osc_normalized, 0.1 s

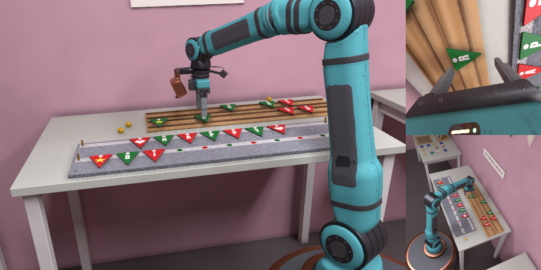R 675 185 63, 0 0 -100, -98 22 0, 93. Camera -554 694 499, 86 -36 -38, -39 -92 -3

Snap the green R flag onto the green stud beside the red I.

[0.001, -0.003, -0.001, 0.000, 0.000, 0.000, -0.69]
